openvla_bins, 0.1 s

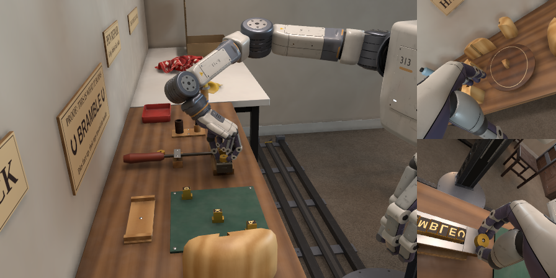R 42 45 1028, 3 91 42, 98 6 -18, 17, tips 14 30 124, 24 62 125, 7 62 125, -10 42 56, -22 42 51. L 250 96 415, 3 91 42, 96 -15 25, 96, tips 15 12 123, 21 -106 124, 4 -106 125, -13 -107 122, -28 -104 102. Base. Camera 539, -3 -91 -42

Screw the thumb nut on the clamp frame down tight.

128 128 128 130 169 147 7 128 126 130 128 129 129 127 129 129 128 128 128 128 128 128 128 128 128 128 128 128 255 128 128 128 128 128 128 128 128 128 128 128 128 128 128 128 128 128 128
